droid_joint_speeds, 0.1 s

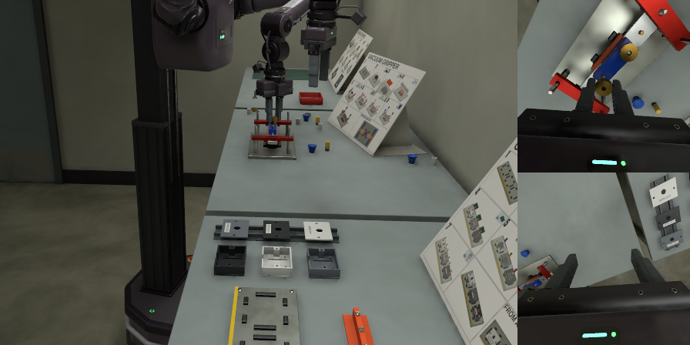R joints 147 45 -145 94 -79 35 130, 494 -350 1155, 0 0 -100, -10 -100 0, 79. L joints 100 9 -107 120 -72 1 160, 302 -15 958, 0 -1 -100, 64 77 0, 24. Torso joints 784. Base. Camera 699 -1585 1390, -25 90 -36, 96 28 2

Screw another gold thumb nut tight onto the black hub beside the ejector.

[0.00, 0.00, 0.00, 0.00, 0.00, 0.00, 0.00, 0.28, -0.07, -0.04, -0.06, -0.01, 0.04, -0.10, 0.02, 0.99, 0.001, 0.000, 0.000, 0.00]
